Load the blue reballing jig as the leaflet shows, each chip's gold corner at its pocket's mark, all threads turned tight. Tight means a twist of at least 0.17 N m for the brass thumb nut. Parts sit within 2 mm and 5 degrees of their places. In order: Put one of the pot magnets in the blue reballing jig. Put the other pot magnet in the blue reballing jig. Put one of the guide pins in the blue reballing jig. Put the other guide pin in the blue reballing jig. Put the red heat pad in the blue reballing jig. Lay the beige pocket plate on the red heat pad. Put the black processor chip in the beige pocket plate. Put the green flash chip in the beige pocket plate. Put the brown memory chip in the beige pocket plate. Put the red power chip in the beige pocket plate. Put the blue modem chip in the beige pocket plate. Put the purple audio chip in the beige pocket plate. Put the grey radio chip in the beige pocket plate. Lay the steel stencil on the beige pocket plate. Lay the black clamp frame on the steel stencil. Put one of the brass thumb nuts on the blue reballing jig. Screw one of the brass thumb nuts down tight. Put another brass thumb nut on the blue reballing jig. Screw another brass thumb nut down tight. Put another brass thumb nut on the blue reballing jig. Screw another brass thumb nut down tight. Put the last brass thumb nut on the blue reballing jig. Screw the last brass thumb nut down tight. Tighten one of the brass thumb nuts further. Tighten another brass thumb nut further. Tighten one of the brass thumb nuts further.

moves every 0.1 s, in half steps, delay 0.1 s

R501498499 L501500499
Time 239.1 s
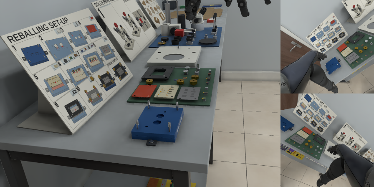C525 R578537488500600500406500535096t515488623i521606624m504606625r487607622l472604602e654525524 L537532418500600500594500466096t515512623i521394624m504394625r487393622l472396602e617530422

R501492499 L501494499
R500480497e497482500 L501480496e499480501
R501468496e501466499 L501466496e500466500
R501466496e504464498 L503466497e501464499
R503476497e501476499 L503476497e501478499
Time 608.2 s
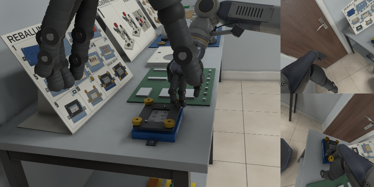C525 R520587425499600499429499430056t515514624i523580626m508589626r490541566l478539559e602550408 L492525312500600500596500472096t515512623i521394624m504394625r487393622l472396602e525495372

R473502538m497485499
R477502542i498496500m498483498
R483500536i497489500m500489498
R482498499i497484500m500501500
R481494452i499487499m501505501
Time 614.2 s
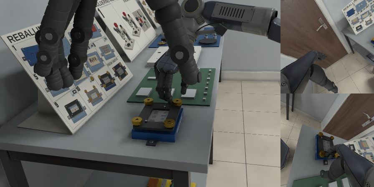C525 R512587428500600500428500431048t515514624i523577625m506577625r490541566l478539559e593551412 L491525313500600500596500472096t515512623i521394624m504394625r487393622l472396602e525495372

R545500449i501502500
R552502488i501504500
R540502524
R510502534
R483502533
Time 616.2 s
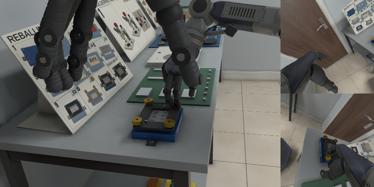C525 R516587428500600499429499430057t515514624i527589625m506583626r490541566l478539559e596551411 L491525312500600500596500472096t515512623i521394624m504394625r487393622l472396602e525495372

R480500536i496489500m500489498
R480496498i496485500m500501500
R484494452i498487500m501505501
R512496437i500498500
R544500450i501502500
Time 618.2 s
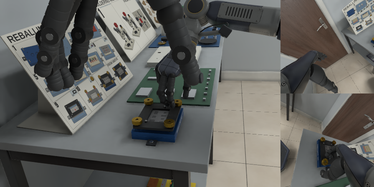C525 R513586423500600500428500431050t515514624i524578625m506579625r490541566l478539559e596551411 L491525312500600500596500472096t515512623i521394624m504394625r487393622l472396602e525495372

R500500500i500501500
hold
hold
R501488496500502500500t500505500i500492500m500492500
R500478489500504500500i500490500m500490500
R492480468500510500500t500505500i500495500m500495500
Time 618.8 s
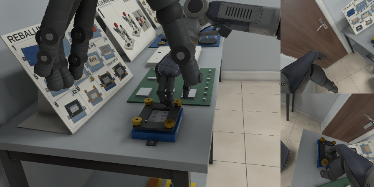C525 R513585423500600500427500432044t515516625i524575625m506576625r490541566l478539559e596551411 L491525312500600500596500472096t515512623i521394624m504394625r487393622l472396602e525495372

R485486445500518500500t500504500i500496500m500496500
R479492426500526500500t500504500
R475496413501528501500t500504500
R476500420501526501500m500498500
R479502434499522501500t500511498i499495499m500495499r500500498l501500498
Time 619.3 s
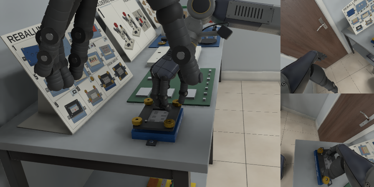C525 R507582405500600501415501447032t515522625i524569625m506569625r490541566l478539559e601550412 L491525312500600500596500472096t515512623i521394624m504394625r487393622l472396602e525495372

R487506455499516501500t500502500i499500500m500501500r500499500l501500500
R495510473499510501500i500501500m500502500r500500501
R501508487l500500501
R501502496t500498500
hold
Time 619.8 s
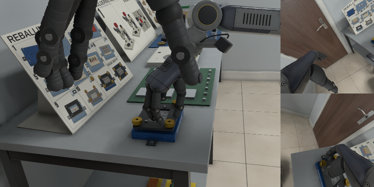C525 R504584396500600500410500457029t515525624i524569625m506570625r490540566l479539559e602550412 L491525312500600500596500472096t515512623i521394624m504394625r487393622l472396602e525495372

hold
R501516501
R501530501
R503522500
hold
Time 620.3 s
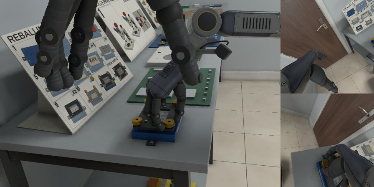C525 R504588396500600499410500457030t515524624i524569625m506570625r490540566l479539559e603550412 L491525312500600500596500472096t515512623i521394624m504394625r487393622l472396602e525495372

hold
Rt500503500i500498500m500497500
Rt500505500i500496500m500496500
R500500500501502499500i500496500
Rt500499500i500496500m500501500
R501500499500504500500i500496500
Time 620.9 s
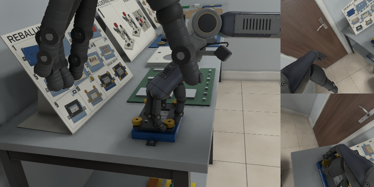C525 R504588396500600500409500458024t515527625i524565625m506567625r490540566l479539559e603550412 L491525312500600500596500472096t515512623i521394624m504394625r487393622l472396602e525495372

R501500499500508500500i500496501
R500500500500518500500i500496500
R501500501500534500500i500495500
R503500503500556500500i500495500
R503500503501574501500t501516496i498491497m500493498r500500498l500500499
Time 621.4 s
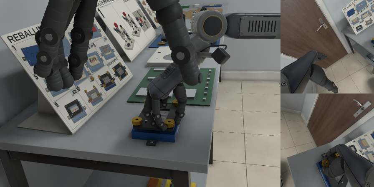C525 R504588396500600500401500483025t515525624i524561626m506569625r490540566l479539559e605550413 L491525312500600500596500472096t515512623i521394624m504394625r487393622l472396602e525495372

R504500504501582501500t503530489i497485493m499486495r500500497l500500497
R504500504500586500500t505541480i495478489m499481492l501500497
R502498510501576501500t507538482i495476489r500500497
R500498514503544500500t509537482i495474488m500483492r500500497l501501497
Rt507536482i499478490m500482492
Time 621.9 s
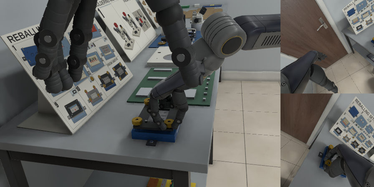C525 R504588394499600499410499544008t518536622i519555624m506563623r490540562l479539556e601550414 L491525311500600500596500472096t515512623i521394624m504394625r487393622l472396602e525495372

Rt502534482m499483493r500500497
Ri498481491m499485494r500500497l500500498
R508498515t496519491i497488495m499491496r500500499l500500499
Rt496499500i498498499m501499499r500500501l500500501
Rt496495501i498502500m501502499
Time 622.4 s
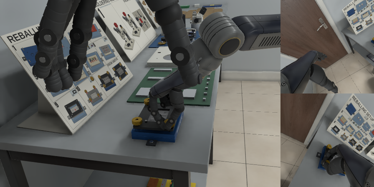C525 R504588395499600500411499545001t527542621i524554624m505561623r490540560l479540553e600550415 L491525312500600500596500472096t515512623i521394624m504394625r487393622l472396602e525495372

Rt496494501i499503500m501503500
Rt496494501i499504500m501504500
Rt494491502i500507500m500506501r500500501l500500501
Rt490489502i500510500m500505501r500500502l500500502
Rt488487503i500511501m500502502
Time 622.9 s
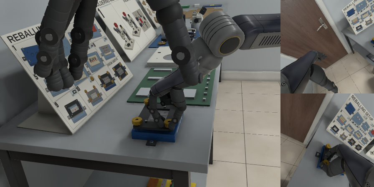C525 R505588397500600500411500546022t526529623i523564625m507568623r490540562l479540555e601550415 L491525312500600500596500472096t515512623i521394624m504394625r487393622l472396602e525495372

Rt486491502i500506501m500501502r500500502l500500502
Rt490495500i500501500r500500502l500500502
R501500499500486500500t497501500i500499500
R501500496500452500500t502503500r500500502l500500502
R501500496499426499500t503503500m500501500
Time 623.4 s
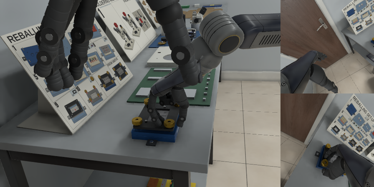C525 R505588397500600500405500532031t513523624i523569625m507568625r490540565l478540558e604550414 L491525312500600500596500472096t515512623i521394624m504394625r487393622l472396602e525495372

R500502497500416500500
R500502497500416500500i501500500l501499501
R500500497500420500500r500500501
R500500497499444501500
hold
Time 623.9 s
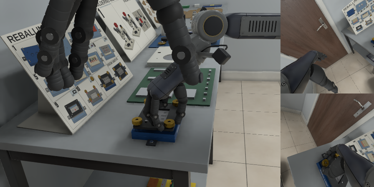C525 R504588396500600500407500463029t515524624i524569625m507569625r490540566l479539560e604550412 L491525312500600500596500472096t515512623i521394624m504394625r487393622l472396602e525495372

hold
R503498500500500500500
Rm499501501
hold
Rt500504500i500495500m500495500
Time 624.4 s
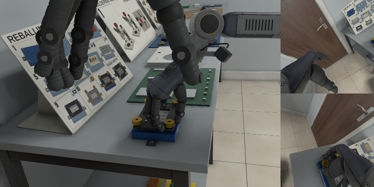C525 R504588396500600500408500461030t515524624i524569625m506569625r490540566l479539560e603550412 L491525312500600500596500472096t515512623i521394624m504394625r487393622l472396602e525495372

hold
Rt500504500m500494500
R503500500500502500500t500499500i499495500m500495500
Ri499495500m500495500
R501500499500504500500i500495500m500495500
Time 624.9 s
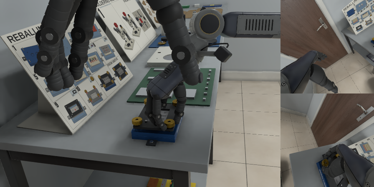C525 R504588396500600500407500462021t515526624i524562626m506561625r490540566l479539560e604550412 L491525312500600500596500472096t515512623i521394624m504394625r487393622l472396602e525495372

R501500499500510500500i500500499m500495500
R503500500500520500500t500501500i500499500m500499500
R504502501501536499500t502519495i498491497m500492496r500500498l500501498
R503502503501558499500t504535487i497483494m499485491r500500497l500500497
R503502503500574500500t506542480i496478490m498479488
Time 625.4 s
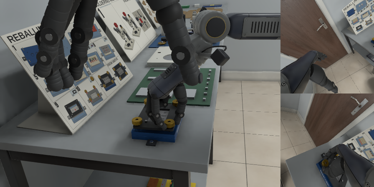C525 R504588396500600500401500490016t514528624i524560625m506559625r491540565l479539558e606550413 L491525312500600500596500472096t515512623i521394624m504394625r487393622l472396602e525495372

R504500504500584500500r500500497l501500497
R503500506500590500500t509540480i496478490m498478488r500500497
R504500501501570501500i500476489m497480489l501501497
R503500500501534501500t511540480i498477490m497481490r499500497
R500498494t513538481m499490495l500500498
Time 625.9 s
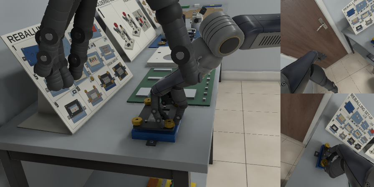C525 R505588398499600500414499550007t509532622i526558625m506550622r491540560l480540554e601550415 L491525313500600500596500472096t515512623i521394624m504394625r487393622l472396602e525495372

Ri493477489m499491495r500500497l500500498
R501500496500500497500t514538481i497474488r500501497l500500498
Rt514534483m500493496l500501498
Rt514536482i496471487m501491496
Rt512530487i498477491m501493497
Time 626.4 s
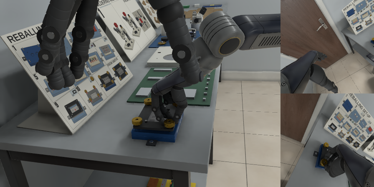C525 R505588398500600501414499551002t509535622i522559625m505545620r490541557l479541552e600550415 L491525313500600500596500472096t515512623i521394624m504394625r487393622l472396602e525495372

Rt505512496i499491497m499497498
Rt500500499i501501499m499501499r500500501l500499501
Rt500499500i506503500m499503500
Rt500498500i502503500m499505500
Rt501497500i501504500m499505500
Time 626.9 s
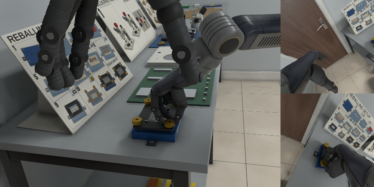C525 R505588398500600500414500551007t507532622i521562625m503547619r490541558l478540552e600550414 L491525312500600500596500472096t515512623i521394624m504394625r487393622l472396602e525495372

R500500494t505492501i501510500m499517504r500500502l500500502
Rt507491501i502510500m501522505r500499504l501498503
Rt508491502i502510500m503524505l501499505
Rt505497501i502506500m503510502
R501500499500496500500t501501501i502504500m502501501r500500502l500501503
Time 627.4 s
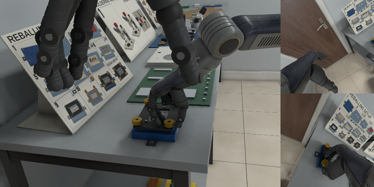C525 R505588397500600500414500551037t516521624i524573625m505573625r490540562l479538557e600550414 L491525312500600500596500472096t515512623i521394624m504394625r487393622l472396602e525495372

R501500499500468500500i502502500m501496500r500500502l500501502
R501500499500434500500i501500500r500500502l500500502
R503500497500418500500i500499501r500500502
R500500497500416500500i500498501r500500502l500500501
R500500497500418500500i499497501
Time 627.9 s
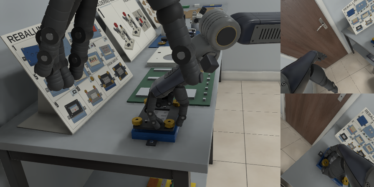C525 R505588397500600500400500497032t515524625i525574626m506569625r490540565l479539560e606550413 L492525312500600500596500472096t515512623i521394624m504394625r487393622l472396602e525495372

R500500497500418500500i499496500
R500498497499442501500m500501501
R500498500499474501500m501501501
Ri500499500
hold
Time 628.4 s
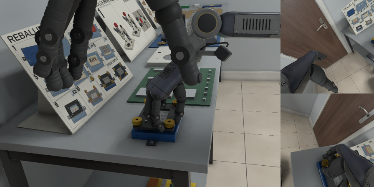C525 R504588396500600500410500456031t515524625i524570626m507569625r490540565l479539560e603550412 L491525312500600500596500472096t515512623i521394624m504394625r487393622l472396602e525495372

hold
R501500499
Rm499500500
R503502497
hold
hold
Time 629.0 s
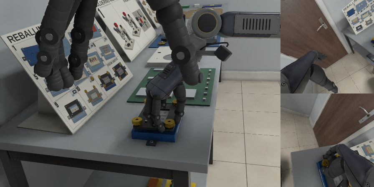C525 R504588396500600500410500457030t515524625i524569626m506569625r490540565l479539560e603550412 L491525312500600500596500472096t515512623i521394624m504394625r487393622l472396602e525495372

hold
Rt500504500i500495500m500498501
R503502500500502500500t500506500i500493500m501496501
hold
Rt500500499i500493500m500495500
R503504500500504497500t500500499i500493499m500500499
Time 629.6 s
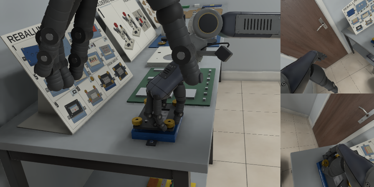C525 R504588396499600500410499457023t515526625i524563626m507567626r490540565l479539560e603550412 L491525312500600500596500472096t515512623i521394624m504394625r487393622l472396602e525495372

R503504500500508497500i500493499
R501502501501520499500t500502499i499498499m500498499
R503502503500534500500t501518495i498492497m499490497r500501499l500500498
R504502504500556500500t504534488i496485494m499483494r500500497l501500497
R503500506500574500500t506542480i495478490m499481492
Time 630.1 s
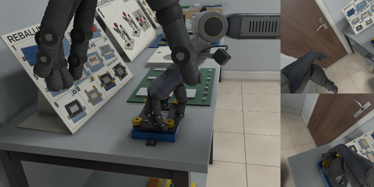C525 R505588396500600500401500483015t513530623i524559626m506561623r490540564l479539558e606550413 L491525312500600500596500472096t515512623i521394624m504394625r487393622l472396602e525495372

R500500506501582501500t507539481i495476489m499485493r500500497l501501497
R502500504500586500500t508539480i493475488m499484493r500500497
R500498503501574501500i490478490l500500498
R500498508503542500500t512538481i492476488m501483492r500500497l500500498
R500498511t516538481i493479490m501481492l500500498
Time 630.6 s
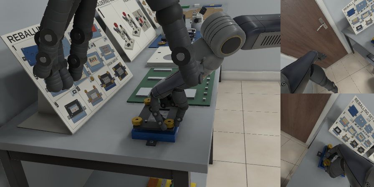C525 R505589395499600500410499544010t506533622i526555625m504561624r491540560l479540555e601550414 L491525312500600500596500472096t515512623i521394624m504394625r487393622l472396602e525495372

hold
Rt518539480i492479489r499501498l500501498
Rt517537483m501483492
Rt507517495i496491496m501492497r500500499l500500499
Rt499500500i500501500m501500500r501499501l500499501
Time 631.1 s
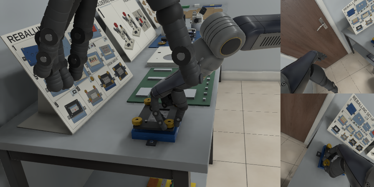C525 R505588396500600500410500545011t508532623i527555625m505561624r490541557l479541552e601550414 L491525312500600500596500472096t515512623i521394624m504394625r487393622l472396602e525495372

R502498510500504500500t499498500i500502500m499502500
Rt500498499i500503500m499503500r500500501
Rt500497499i500504500m499504500
Rt503493500i500513499m501509500r500500502l500500502
Rt506494502i498515500m502508501r500499503
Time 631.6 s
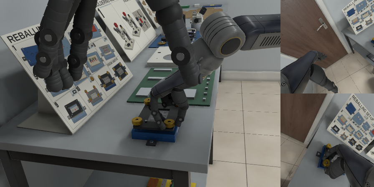C525 R505588396499600499411500546021t507527622i528559625m504566624r491540559l478540554e601550414 L491525312500600500596500472096t515512623i521394624m504394625r487393622l472396602e525495372

Rt506497502i495515500m502506501r499501504
Rt505500501i496505501m501501501r499501504l500500502
Ri498499500m501499500r500501503
R503502497501474499500i500496500r500500502
R501502496501438499500t501500500i500497500m501499500r500500502l501500502
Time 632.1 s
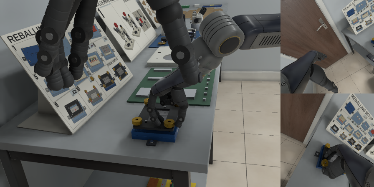C525 R504588397500600500408500539031t514524624i524571625m506570625r490540564l478540556e602550414 L491525312500600500596500472096t515512623i521394624m504394625r487393622l472396602e525495372

R503502497499420499500i500498501
R501502499499416499500
R500502497500416500500l500500502
R500502494499426501500m500499500
R500500497499458501500
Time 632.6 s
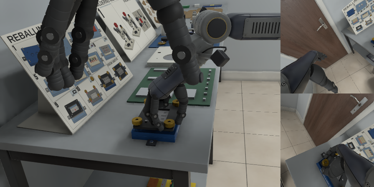C525 R504588396500600500406500467030t515524624i524569626m507569624r490540566l479539559e604550412 L491525312500600500596500472096t515512623i521394624m504394625r487393622l472396602e525495372

R501500499500486500500m500501501
hold
hold
Rm500501501
Rm500502501
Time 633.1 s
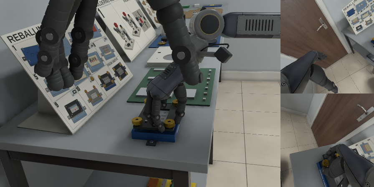C525 R504588396500600500408500461030t515524624i524569626m506568625r490540566l479539560e603550412 L491525312500600500596500472096t515512623i521394624m504394625r487393622l472396602e525495372

Rt500504500i500493500m500496501
hold
Rt500504500i500493499m500495500
R503502500500502500500t500499500i500493499m500495500
R503502500500504500500i500494500m500495500
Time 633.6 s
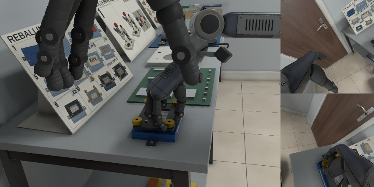C525 R504588396499600500408500462021t514526624i524561625m506563625r490540566l479539560e604550412 L491525312500600500596500472096t515512623i521394624m504394625r487393622l472396602e525495372

R501502501500504500500i499500500m500495500
R503502500499510499500m500495500
R503502500499522499500i499501499m500495500
R504502501501538499500t501505499i500496499m500499499
R504502504501560499500t503522494i499488497m499492496r500500498l500500498
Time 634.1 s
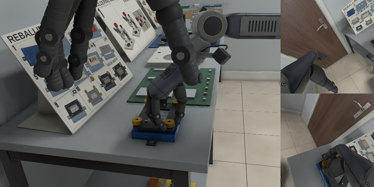C525 R504588396500600500402500478020t514524624i523560625m507560626r490540566l479539560e605550413 L491525312500600500596500472096t515512623i521394624m504394625r487393622l472396602e525495372

R504504504500576500500t504537486i497481493m498483491r500500497
R504502504500586500500t505541480i496478490m498479488l501500497
R504502507500590500500t507539481r500500497
R503500511503570500500t512539481i495477489m500476487r500500497l501501498
R505500515504536498500t517537482m499476489l501500498
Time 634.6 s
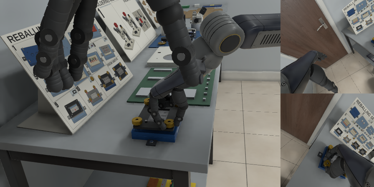C525 R504588395499600499411500545012t503532622i523556625m507562624r490540562l479540556e600550414 L491525311500600500596500472096t515512623i521394624m504394625r487393622l472396602e525495372

Rt521538482r500500497l500500498
Rt520539481i495483492m498474487l500500498
Rt518538482i494482491m500477487
Rt506520494i496490496m501489495
Rt496501499i500498499m499501500r500500501l500500501
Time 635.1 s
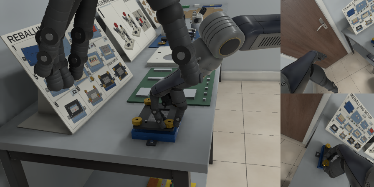C525 R504588396499600500413500549013t512530624i525557625m506559625r490540559l479540554e600550415 L491525312500600500596500472096t515512623i521394624m504394625r487393622l472396602e525495372

Rt495499499i500499499m499503500
Rt496498499i500501499m499504500
R503502506500502500500t498497499i500502499m500504499
Rt502493500i500511500m500509500r500500502l501500501
Rt505495501i498513500m501509500l501499503
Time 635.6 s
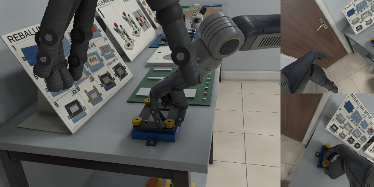C525 R504588397500600500413500550022t507526623i527560624m505565625r490540560l479540555e600550415 L491525312500600500596500472096t515512623i521394624m504394625r487393622l472396602e525495372

Rt506498502i498513501m501505501
R501500501t505501502i498510501m501503501r500500502l500499503
Ri497506501m501501501r500500502
R501492501t502501500m502502500r500500502l500500502
R500478503500498500500i498502500r500500502
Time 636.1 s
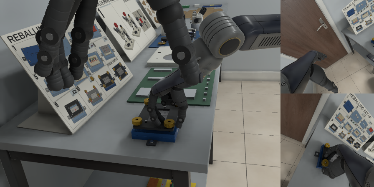C525 R505588397500600500414500550033t514524625i523574625m506570625r490540564l479539559e600550415 L491525312500600500596500472096t515512623i521394624m504394625r487393622l472396602e525495372

R492470520500482500500i500497500m501500500
R482474549499456499500i501495500m499499500r500500502
R474484569499440499500i502495500
R471492577500436500500i501497500
R470496579501436501500
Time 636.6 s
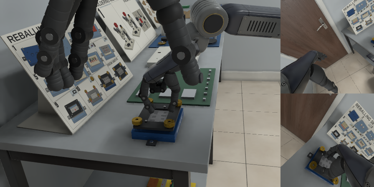C525 R500583408501600499402501519031t514524624i523570625m506570625r490540566l479539559e601550413 L491525312500600500596500472096t515512623i521394624m504394625r487393622l472396602e525495372

R470498576501436501500
R471500572500436503500
R479504554499450501500
R488508533499468501500
R496508516501484501500
